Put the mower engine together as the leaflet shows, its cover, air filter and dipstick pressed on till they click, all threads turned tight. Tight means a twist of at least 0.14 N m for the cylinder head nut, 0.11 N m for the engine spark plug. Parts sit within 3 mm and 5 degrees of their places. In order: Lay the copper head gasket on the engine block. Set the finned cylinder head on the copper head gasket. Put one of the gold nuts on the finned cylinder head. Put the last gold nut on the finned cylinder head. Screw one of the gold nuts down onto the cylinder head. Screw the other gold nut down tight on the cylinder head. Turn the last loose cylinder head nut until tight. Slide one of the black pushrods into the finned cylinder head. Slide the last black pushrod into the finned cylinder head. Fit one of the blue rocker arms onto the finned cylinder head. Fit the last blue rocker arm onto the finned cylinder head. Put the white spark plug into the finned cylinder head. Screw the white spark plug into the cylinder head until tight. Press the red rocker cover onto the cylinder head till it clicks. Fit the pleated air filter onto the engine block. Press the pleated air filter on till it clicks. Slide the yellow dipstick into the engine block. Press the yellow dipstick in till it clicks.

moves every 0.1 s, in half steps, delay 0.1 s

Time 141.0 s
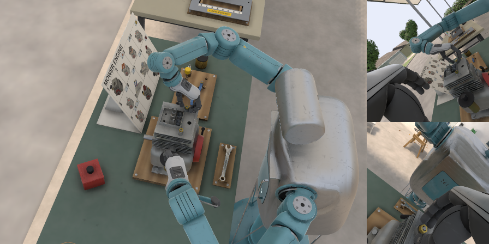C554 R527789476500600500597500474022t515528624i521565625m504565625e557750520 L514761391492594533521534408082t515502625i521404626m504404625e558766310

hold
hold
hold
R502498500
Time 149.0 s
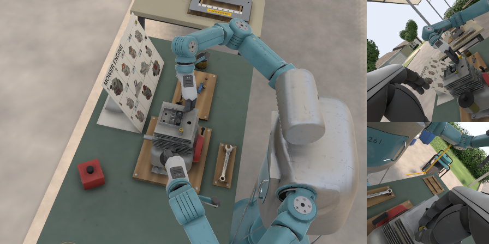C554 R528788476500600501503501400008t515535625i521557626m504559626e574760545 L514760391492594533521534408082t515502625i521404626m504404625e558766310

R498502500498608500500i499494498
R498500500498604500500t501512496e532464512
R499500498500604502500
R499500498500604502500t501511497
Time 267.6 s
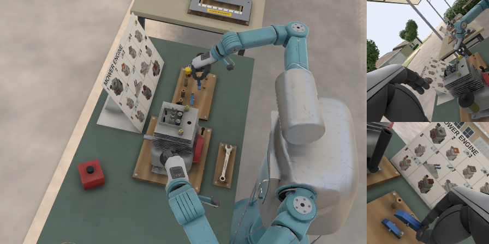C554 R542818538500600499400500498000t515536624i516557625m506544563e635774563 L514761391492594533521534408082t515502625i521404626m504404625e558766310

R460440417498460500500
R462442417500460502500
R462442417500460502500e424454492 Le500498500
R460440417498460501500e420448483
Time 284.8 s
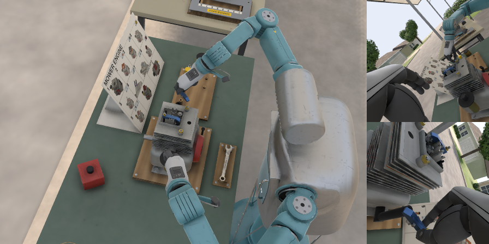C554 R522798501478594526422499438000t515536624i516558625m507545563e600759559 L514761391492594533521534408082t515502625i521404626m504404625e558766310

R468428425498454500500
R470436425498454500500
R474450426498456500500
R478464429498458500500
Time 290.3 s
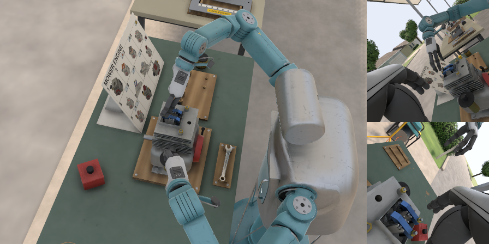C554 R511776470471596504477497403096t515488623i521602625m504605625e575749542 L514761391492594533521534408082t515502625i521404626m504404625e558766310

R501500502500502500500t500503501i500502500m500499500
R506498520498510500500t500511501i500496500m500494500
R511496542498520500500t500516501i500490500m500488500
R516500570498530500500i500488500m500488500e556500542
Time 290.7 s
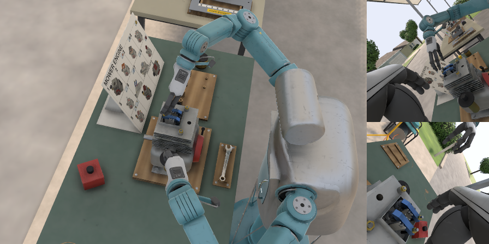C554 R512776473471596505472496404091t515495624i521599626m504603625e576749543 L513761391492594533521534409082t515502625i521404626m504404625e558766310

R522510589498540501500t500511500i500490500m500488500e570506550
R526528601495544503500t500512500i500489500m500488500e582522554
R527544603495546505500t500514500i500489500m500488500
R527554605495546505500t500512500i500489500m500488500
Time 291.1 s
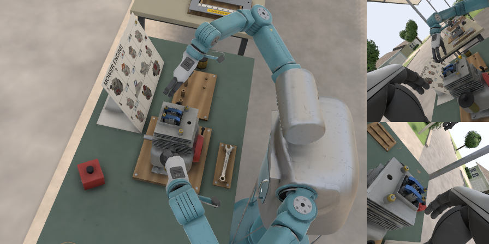C554 R516780493472595511445493417059t515511624i521584626m504586625e590751554 L514761391492594533521534409082t515502625i521404626m504404625e558766310

R525556603495546505500t500510500i500488500m500488500
R525556603493546503500t500502500i500495500m500490500
R525556603493546503500t500502500i500495500m500495500
R525558604492546500500t500499500m500500499
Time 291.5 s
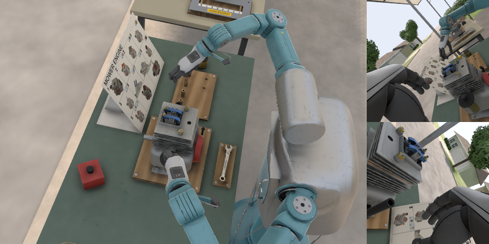C554 R522792515473595515420487441037t515521624i521573626m504572625e609762562 L514761391492594533521534409082t515502625i521404626m504404625e558766310

R525556604492546498500t501505499i500495499m500499499
R525554604491546496500t500502500i500499500m500498500
R525556604487546493500t500503499i500498499m500499500
R523556604484546490500t501508499i500495499m500498500
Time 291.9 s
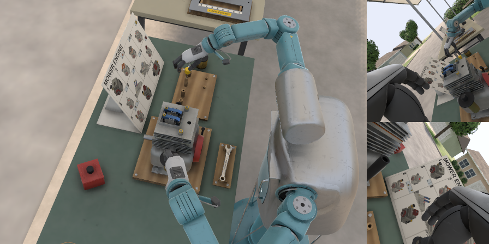C554 R528804538481597516405486473032t515523624i521570625m504571625e625770564 L514761391492594533521534409082t515502625i521404626m504404625e558766310

R523556604482544488500t500500501i500501500m500499500
R520552597480542487500t500498501
R519546587482538488500
R514544569486528489500
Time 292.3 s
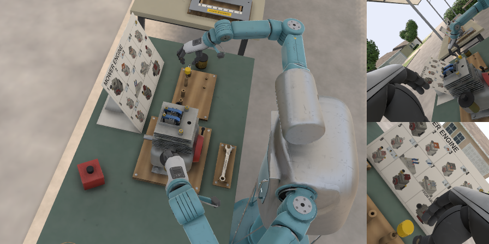C554 R533816560494600506400493507030t515524625i521570625m504570625e632772564 L514761391492594533521534408082t515502625i521404626m504404625e558766310

R511544550490520491500
R506540528495512495500
R502532511
R500518502500502500500
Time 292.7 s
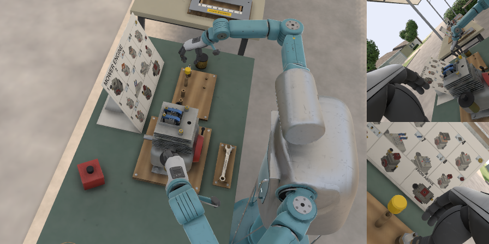C554 R535825569500600500402500520031t515523625i521570625m504570625e632773564 L514761391492594533521534408082t515502625i521404626m504404625e558766310

hold
hold
R502518499
R502538499
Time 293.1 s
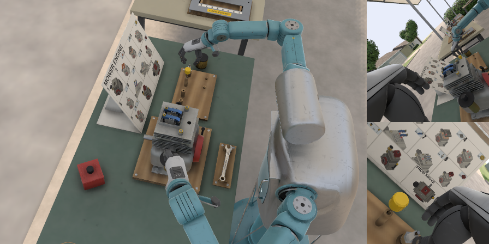C554 R535827569499600500402499521031t515523625i521570625m504570625e631773564 L514761391492594533521534408082t515502625i521404626m504404625e558766310

R502550499
R500550498
R502544500
R502532500
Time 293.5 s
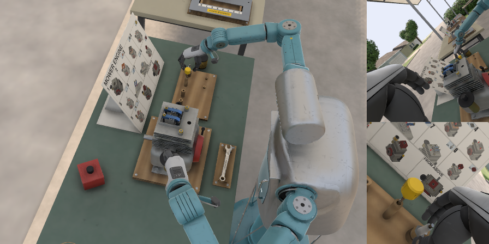C554 R536838568500600500402500521031t515523625i521570625m504570625e630773564 L514761391492594533521534408082t515502625i521404626m504404625e558766310

R500516500502500500500
hold
hold
hold
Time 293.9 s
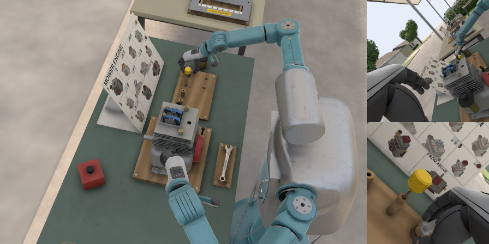C554 R536841568500600501402499521031t515523625i521570625m504570625e630774564 L514761391492594533521534408082t515502625i521404626m504404625e558766310

R500500500t500506499i500496500m500496500
Rt500506499
Rt500505500i500496500m500496500
Rt500503500i500496500m500496500
Rt500503500i500496500m500496500
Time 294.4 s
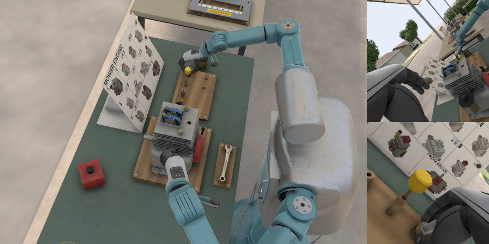C554 R536841568500600501402499521022t515529624i521566625m504566625e630774564 L514761391492594533521534408082t515502625i521404626m504404625e558766310

Rt500503500i500495500m500496500
Rt500503500i500495500m500496500
Rt500501500i500499500m500501500
Rt500506498i500497498m500499499
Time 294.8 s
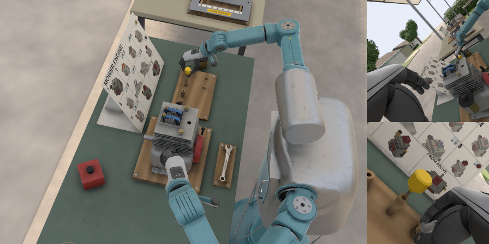C554 R536841568499600501402499521017t515530625i521562626m504562625e630774564 L514761391492594533521534408082t515502625i521404626m504404625e558766310

Rt501511497i500495498m500498499
R500492500
R500480500t501507498m500497499
R500468500m500496499
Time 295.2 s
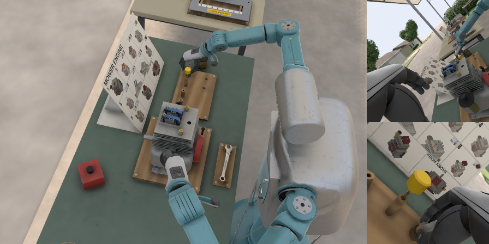C554 R536839568499600501402499521014t516533624i521561625m504563625e630774564 L513761391492594533521534408082t515502625i521404626m504404625e558766310

R500462500
R500462500t500507498
R500470500
R500480498
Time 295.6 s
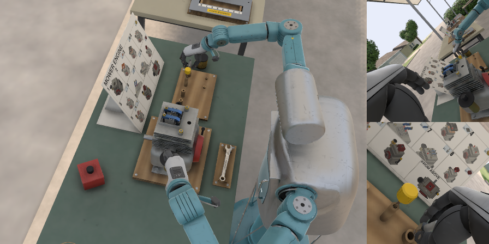C554 R536832569499600501402499521014t516532624i521561625m504562625e631773564 L514761391492594533521534408082t515502625i521404626m504404625e558766310

Rt500509497i500494498m500496498
R500498500
hold
Rt501510498
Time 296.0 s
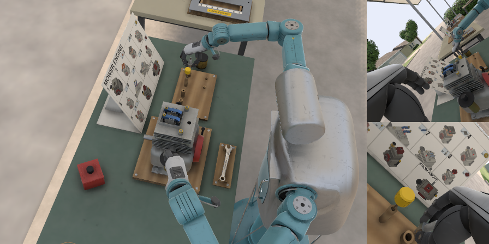C554 R536830568500600501402499521014t515532624i522560625m504562625e632773564 L513761391492594533521534408082t515502625i521404626m504404625e558766310

R499488496500496500500
R499470485500490500500t501510497m501495498
R499448471500480498500t501511497i499494499
R497426460500472500500i499493498
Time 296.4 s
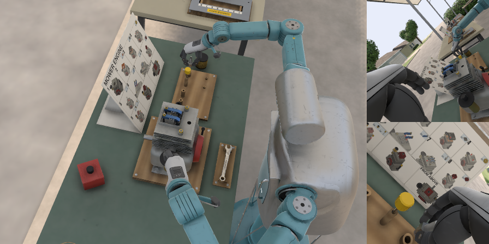C554 R536826566500600501401500516013t515533624i522560625m504562625e632773564 L513761391492594533521534408082t515502625i521404626m504404625e558766310

R496418446500462500500
R496424429500450500500
R495440419499442498500
R494454414499440498500
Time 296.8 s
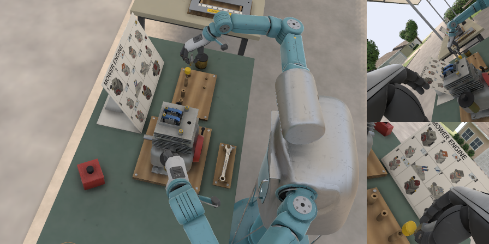C554 R535809553499600501401500483013t515532624i521560625m504562625e630771564 L514761391492594533521534408082t515502625i521404626m504404625e558766310

R494462414500440500500
R496464415500438500500
R496464415498438500500e447482500
R494464414498440500500e441478496
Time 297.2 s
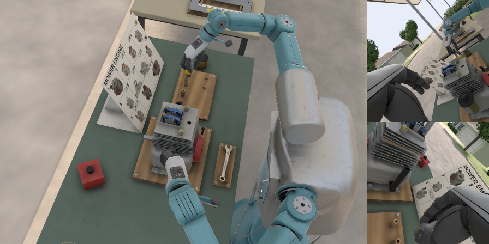C554 R534801534500600501419500441013t515532624i521560625m504562625e621769564 L514761391492594533521534408082t515502625i521404626m504404625e558766310

R494466414500440500500e436474493
R493466416500440500500
R493464416500440500500
R496464415500440500500
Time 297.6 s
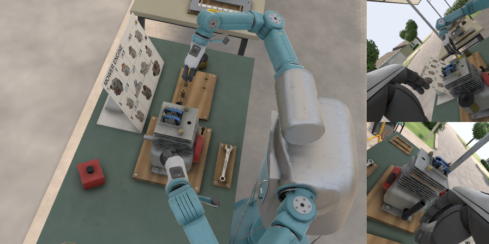C554 R533793516499600501454500411013t515532624i521560625m504562625e608764562 L513761391492594533521534408082t515502625i521404626m504404625e558766310

R496464415499440498500
R494466414499440498500
R494466414500440500500
R496464415500440500500e417470443
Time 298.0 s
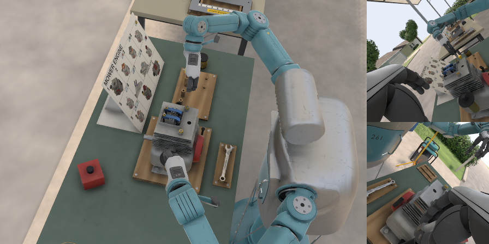C554 R532785497500600500498500400013t515532624i521560625m504562625e590759555 L513761391492594533521534408082t515502625i521404626m504404625e558766310

R496466415500440500500t502512496e421470436
R496472415500440500500e422478428
R495486419500442500500e427490425
R495502425500448500500e439492428
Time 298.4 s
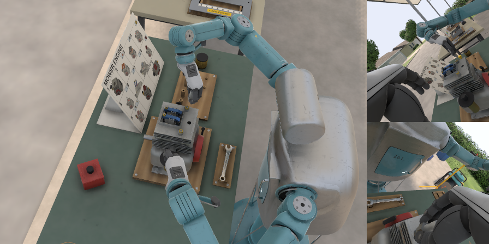C554 R531779478500600500542500409013t516533624i521560625m504562625e572753541 L513760391492594533521534408082t515502625i521404626m504404625e558766310

R495514435500456500500
R496518448500462500500
R499518461500470500500
R499516471500480500500
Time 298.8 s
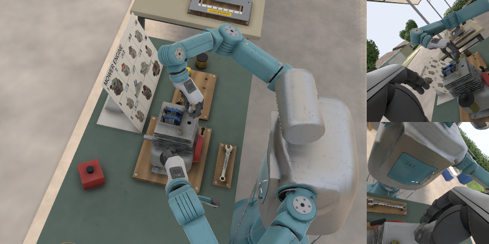C554 R530782465500600500569500428013t516533624i521560625m504562625e560753527 L513761391492594533521534408082t515502625i521404626m504404625e558766310

R498512483500490500500
hold
hold
hold
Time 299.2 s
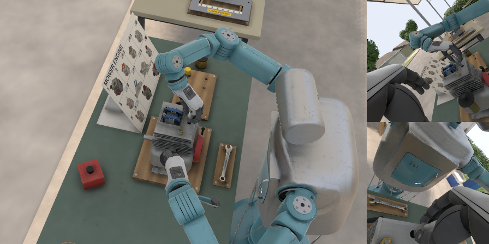C554 R530784462500600500574500433013t516533624i521560625m504562625e557755522 L513761391492594533521534408082t515502625i521404626m504404625e558766310

R502506500
R501512502500498500500
R501514502
R502512500
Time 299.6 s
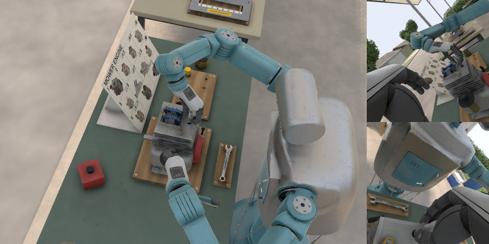C554 R530785463500600500575500433013t516533624i521560625m504562625e557755523 L514761391492594533521534408082t515502625i521404626m504404625e558766310

R500510500
R500510500
R500510502
R500508502
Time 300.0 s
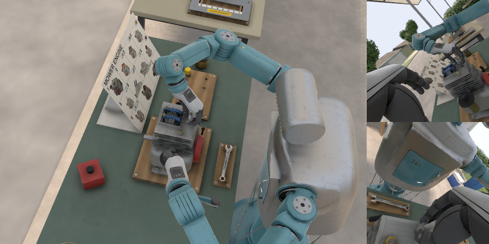C554 R530788462500600500575500433013t516533624i521560625m504562625e557757523 L513761391492594533521534408082t515502625i521404626m504404625e558766310

R500504500
hold
hold
R500500500500512500500
R500500500500526500500e517492525
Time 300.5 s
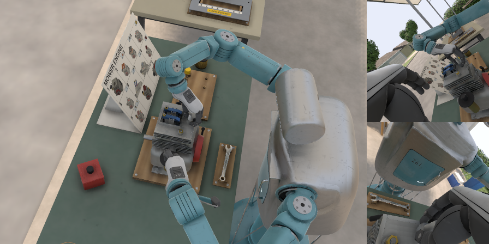C554 R530789462500600500575500433013t516533624i521560625m504562625e557757524 L514761391492594533521534408082t515502625i521404626m504404625e558766310

R500500500500544502500t500511497m500494498
R500502500500560502500
R500502498500584500500
R500502498500602500500e562482568
